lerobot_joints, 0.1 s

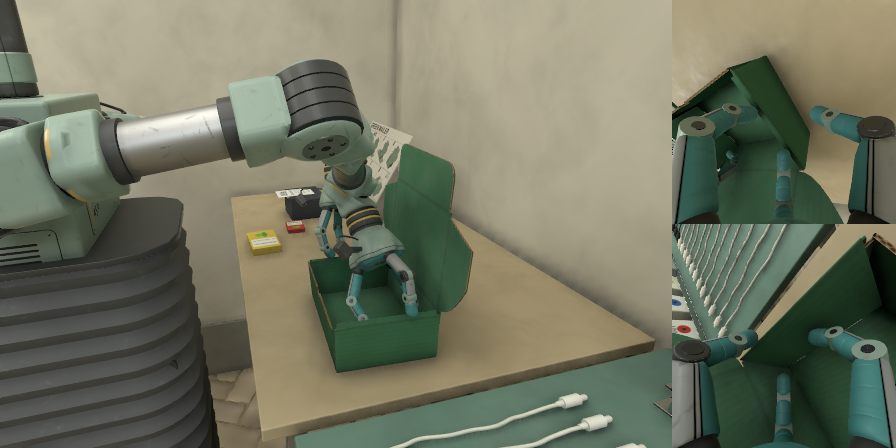R joints 102 10 -127 89 -131 113 118, 538 -195 69, 12 -64 -76, -14 75 -65, 65, tips 0 -41 143, 35 19 143, -36 20 143. L joints 80 27 -79 91 -118 96 119, 527 45 86, -2 -33 -95, 7 94 -33, 66, tips 0 41 143, 36 -21 143, -35 -21 143. Torso joints 313. Base. Camera 287 -734 441, 26 90 -34, 96 -28 -3
{"right_j1.pos": 102.5, "right_j2.pos": 9.9, "right_j3.pos": -127.4, "right_j4.pos": 88.7, "right_j5.pos": -130.7, "right_j6.pos": 112.7, "right_j7.pos": 117.9, "right_grip.pos": 46, "right_thumb_x.pos": 0.0, "right_thumb_y.pos": -40.9, "right_thumb_z.pos": 143.0, "right_index_x.pos": 35.3, "right_index_y.pos": 18.8, "right_index_z.pos": 143.4, "right_middle_x.pos": -35.9, "right_middle_y.pos": 20.3, "right_middle_z.pos": 143.5, "left_j1.pos": 80.0, "left_j2.pos": 26.6, "left_j3.pos": -78.9, "left_j4.pos": 90.7, "left_j5.pos": -118.4, "left_j6.pos": 96.0, "left_j7.pos": 119.5, "left_grip.pos": 47, "left_thumb_x.pos": 0.0, "left_thumb_y.pos": 41.0, "left_thumb_z.pos": 143.2, "left_index_x.pos": 35.6, "left_index_y.pos": -21.0, "left_index_z.pos": 143.3, "left_middle_x.pos": -35.3, "left_middle_y.pos": -20.7, "left_middle_z.pos": 143.4, "t1.pos": 313.4, "forward.pos": 0.0, "left.pos": 0.0, "turn_left.pos": 0.0}

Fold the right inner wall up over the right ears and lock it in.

{"right_j1.pos": 102.8, "right_j2.pos": 10.9, "right_j3.pos": -128.0, "right_j4.pos": 94.4, "right_j5.pos": -134.3, "right_j6.pos": 109.0, "right_j7.pos": 117.5, "right_grip.pos": 46, "right_thumb_x.pos": 0.0, "right_thumb_y.pos": -41.1, "right_thumb_z.pos": 143.0, "right_index_x.pos": 34.0, "right_index_y.pos": 18.8, "right_index_z.pos": 143.5, "right_middle_x.pos": -36.0, "right_middle_y.pos": 20.5, "right_middle_z.pos": 143.5, "left_j1.pos": 79.5, "left_j2.pos": 26.1, "left_j3.pos": -79.8, "left_j4.pos": 90.1, "left_j5.pos": -119.1, "left_j6.pos": 95.9, "left_j7.pos": 119.4, "left_grip.pos": 49, "left_thumb_x.pos": 0.0, "left_thumb_y.pos": 40.9, "left_thumb_z.pos": 143.5, "left_index_x.pos": 38.0, "left_index_y.pos": -16.2, "left_index_z.pos": 145.2, "left_middle_x.pos": -42.2, "left_middle_y.pos": -19.0, "left_middle_z.pos": 145.2, "t1.pos": 313.0, "forward.pos": 0.0, "left.pos": -0.1, "turn_left.pos": 0.0}
